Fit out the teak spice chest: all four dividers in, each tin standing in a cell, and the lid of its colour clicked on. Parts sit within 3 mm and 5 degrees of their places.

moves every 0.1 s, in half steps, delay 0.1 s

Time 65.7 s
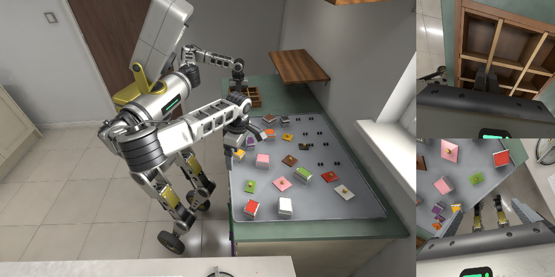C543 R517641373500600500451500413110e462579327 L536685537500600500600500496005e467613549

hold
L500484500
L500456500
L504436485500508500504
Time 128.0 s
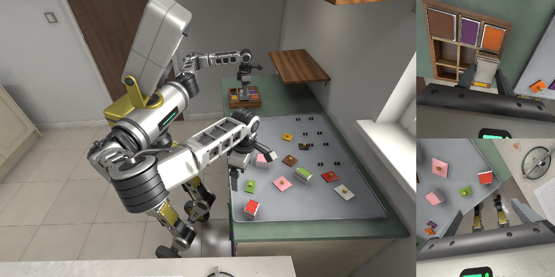C543 R519641353500600500454500411110e466579305 L544669526500600500496500400045e472618527

L500512500
hold
hold
L500512500
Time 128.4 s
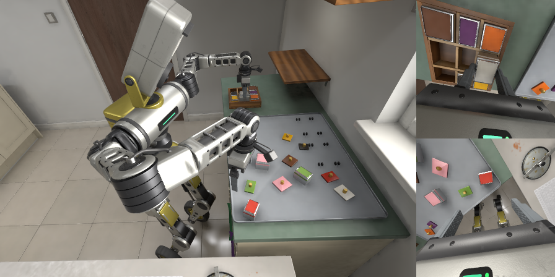C543 R519641353500600500454500411110e466579305 L544672526500600500496500400045e472618527

L500526500
L500532500
L500528500
L500520500
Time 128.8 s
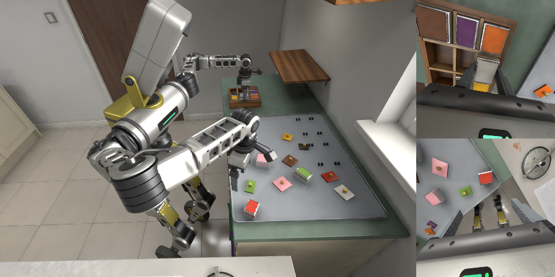C543 R519641353500600500454500411110e466579305 L544676526500600500496500400045e472618527

L500512500
L500506500
hold
hold
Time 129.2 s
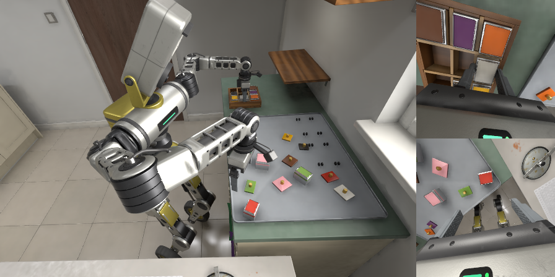C543 R519641353500600500454500411110e466579305 L544679526500600500496500400045e472618527

L500504500500500500514
L500504500500500500505
hold
hold
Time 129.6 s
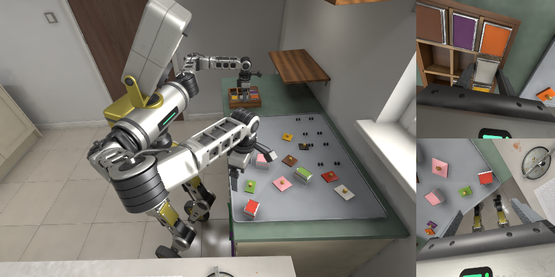C543 R519641353500600500454500411110e466579305 L544679526500600500496500400050e472618527

L499488498
L499462498e496504500
L498450477500508500500
L494464439500520500500
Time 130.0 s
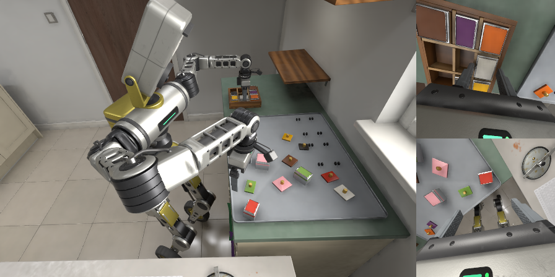C543 R519641353500600500454500411110e466579305 L544674525500600500495500400050e472618527

L493484402500532500500
L491496379500538500500e515500500
L491498368500542500503e532500499
L489500364500544500500e547496496
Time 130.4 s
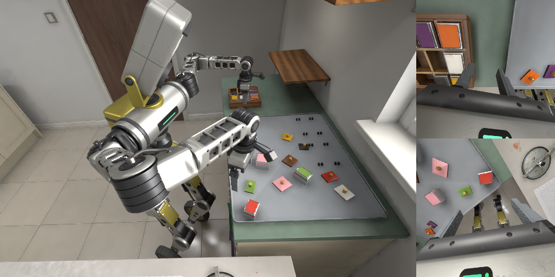C543 R519641353500600500454500411110e466579305 L542671503500600500471500404050e473618527

L489502364498544501500e565490493
L491500364498544501500e582486487
L488502363498544501505e596486479
L488500363500544500500
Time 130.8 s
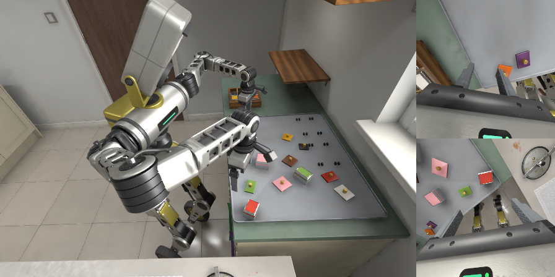C543 R519641353500600500454500411110e466579305 L540671478500600501445501416050e486616526

L488500367500544500500
L491500368498544501500
L492500385498538501500
L493500411498528501500
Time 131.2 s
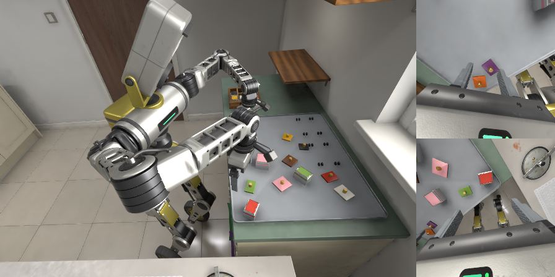C543 R519641353500600500454500411110e466579305 L538671450500600501421501438055e511611516

L497500444498516501500
L500500476498508501500
hold
hold
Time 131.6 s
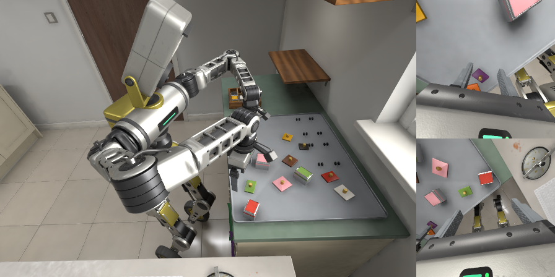C543 R519641353500600500454500411110e466579305 L537671437500600500413500451055e523609507

hold
B498500496
B494500489
B492500483
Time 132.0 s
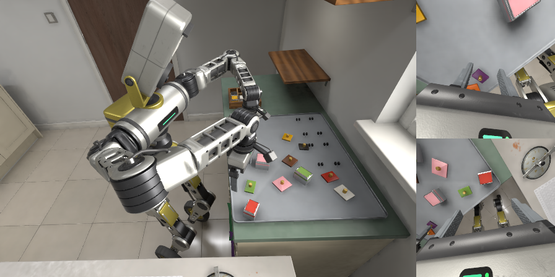C543 R518641353500600500453500412110e465579305 L537671436500600500413500451055e523609507

B494500487
L500500500
hold
hold
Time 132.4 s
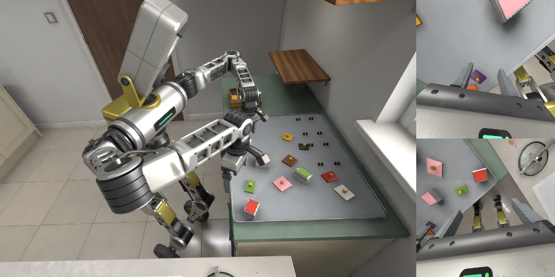C543 R514641351500600500451500413110e460579305 L536671434500600500411500454055e524609505

hold
R480496485 L496500471500510500500
R460492470 L494500437500520500500
R444488453 L489500402500532500500
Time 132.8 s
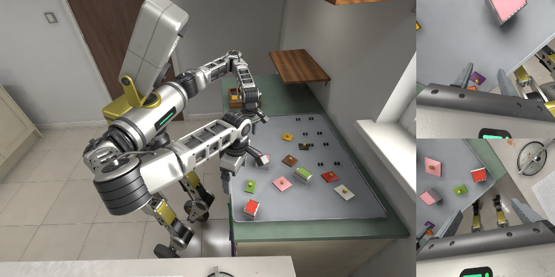C543 R513641351500600500451500413110e459579304 L536671432500600500410500456055e525609503

R434486446 L485500379500540500500
R425484442e414502455 L484500367500542500500e565488363
R421484437e404506458 L485500364500544500500e550488359
R418484436e401514461 L485500364499544498500e533494360
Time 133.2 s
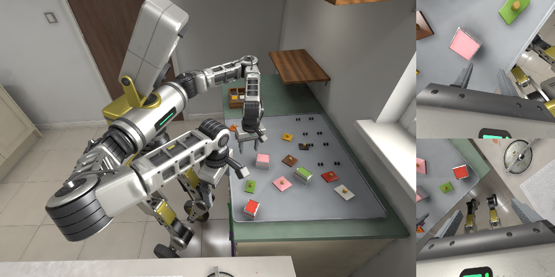C543 R497637338501600500451500413110e443579294 L533671404500600501401500486055e540608479

R418484436e399522466 L483500365498544501500e519500362
R422484439e403526474 L485498364498544501500
R429486444 L486500366497544499500
R439488453 L486500377497540499500
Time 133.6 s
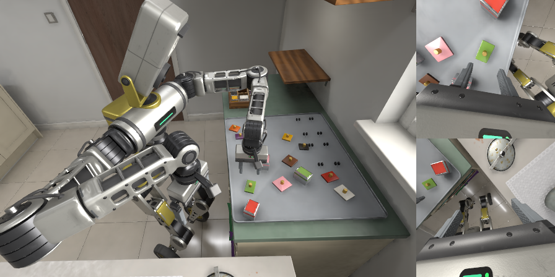C543 R481634324501600500451501413110e422583287 L530671375500600501402500518055e545607449

R452490462 L489500393500536500500
R473494479 L492500418500528500500
L494502437497522499500
L497504444497518499500
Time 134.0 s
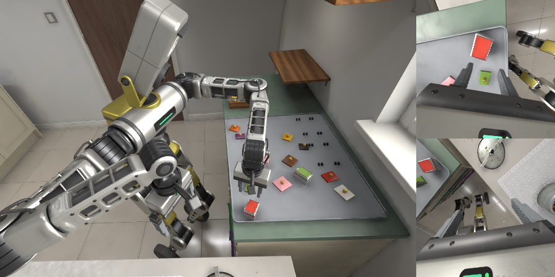C543 R472632318501600500451501413110e409589285 L527671356499600501408499540055e540609426

L498506448497516499500
L498504466499510498500
hold
L503500501500500500500
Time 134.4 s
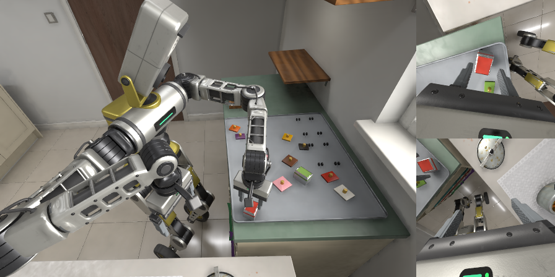C543 R472632318500600500451500413110e409589285 L526672345500600500414500550055e536610417

hold
hold
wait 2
L498502501
hold
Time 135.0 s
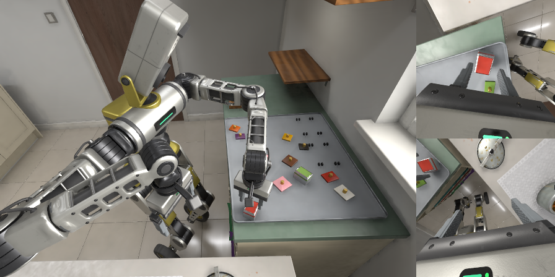C543 R472632318500600500451500413110e409589285 L526672346500600500413500550055e536610417

hold
hold
L507518501
L511538500e500510500
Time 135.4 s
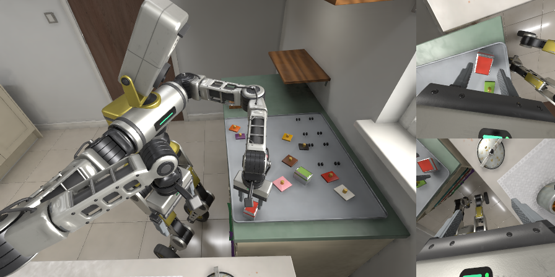C543 R472632318500600500451500413110e409589285 L526672346500600500413500550055e536610417

Re502504499 L509544500e500516500
L502534499
L500520500
hold
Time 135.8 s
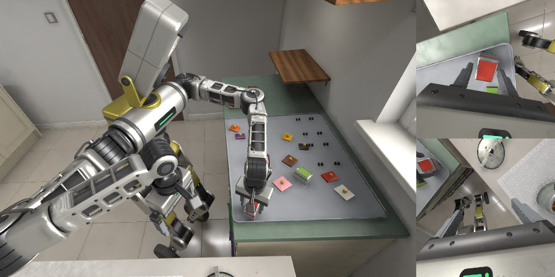C543 R472632318500600500451500413110e410589285 L528680346500600500413500550055e536614417

hold
L500498500498500501460
L500498500498500501460
L500500500500500500460
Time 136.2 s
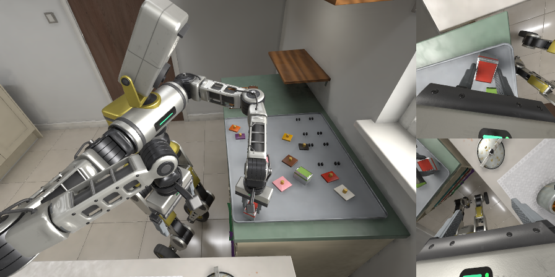C543 R472632318500600500451500413110e409589285 L528680346500600500413500550041e536614417

hold
hold
hold
L500470500
L499438503
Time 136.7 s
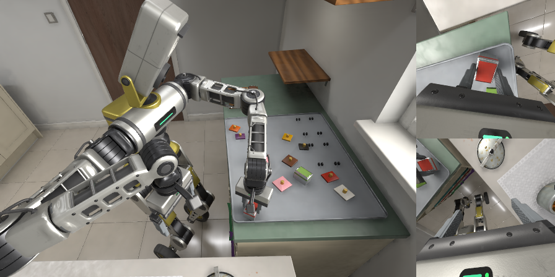C543 R472632318500600500451500413110e409589285 L528681346500600500413500550041e536614417

L504408518
L507398541500498500500e518444540
L516424579500494500500e529454575
L522462613500492500500e536476609
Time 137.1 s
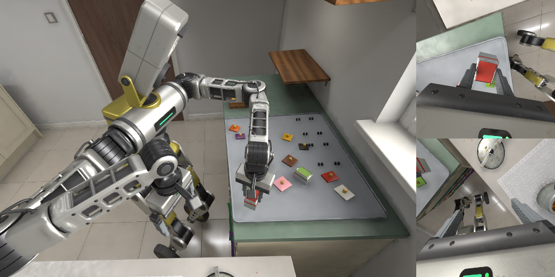C543 R472632318500600500451500413110e409589285 L528663350500600499413500550041e538606422

L527490633501492502500e532490630
R500498500 L528498634501490502500
L524502636503490501500
L521502635503490501500
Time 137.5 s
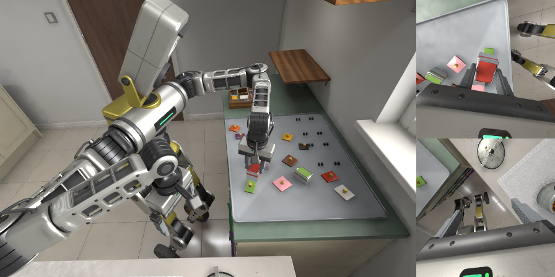C543 R472632318500600500451500413110e409589285 L533658372500600499411501545041e544602448

L521502635502490499500
L520502636502492499500
L516502638503492501500e452510638
L513502637501490502500e437508632
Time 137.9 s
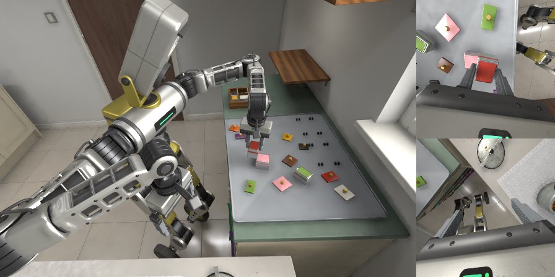C543 R472632318500600500451500413110e409590285 L538658404501600499407501538041e541604477

L511500636501490502500
L509500636503492501500
L507502637502492499500
L505502638500490500500
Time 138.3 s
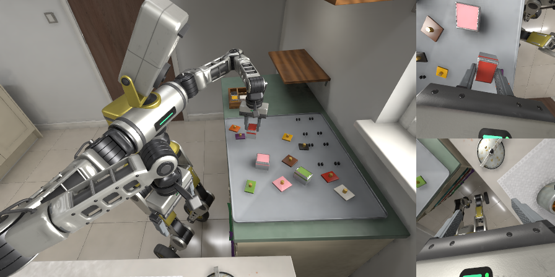C543 R472632318500600500451500413110e409590285 L540658433500600499405500532041e525607504

L502502640501490502500
L501502638503490501500
L498500637502490499500e385530546
L494500639502492499500
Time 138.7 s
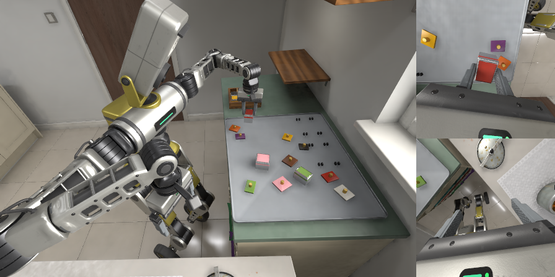C543 R472632318500600500451500413110e409590285 L540659459500600499403500526041e499612521

L492502638503492501500
L490502638503490501500
L489500637501490502500e418494508
L487500637500492500500
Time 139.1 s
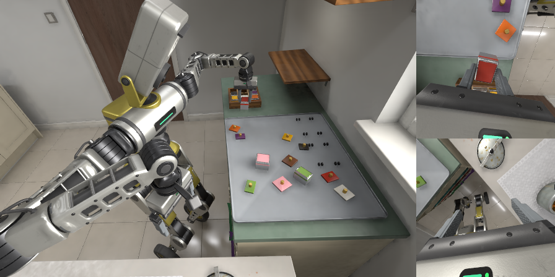C543 R472632318500600500451500413110e409590285 L539659487500600499402500519041e477617527

L486500638502492499500
L483502637502490499500e453478499
L480500636503490501500
L480502636503490501500
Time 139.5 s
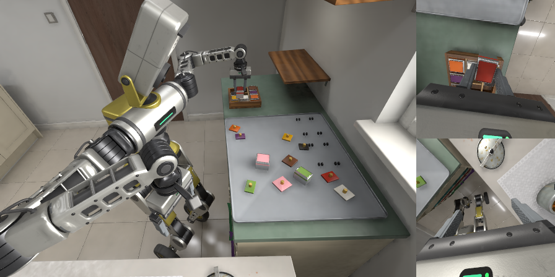C543 R472632318500600500451500413110e409589285 L535659520500600499401500512041e464614527

L480512632502492499500
L482524620502492499500
L487538583
L495548542
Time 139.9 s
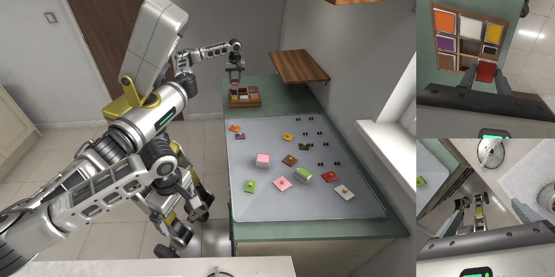C543 R472632318500600500451500413110e409589285 L531660544500600499400500506041e462612527

L500534515
hold
hold
hold
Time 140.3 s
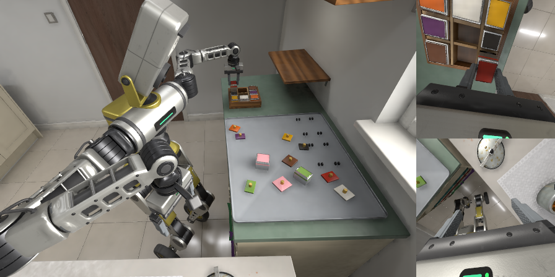C543 R472632318500600500451500413110e409589285 L530668552500600500400500505041e463613527

L500506500500498500500
L500512500
L501516502e502514499
L501516502e502514499
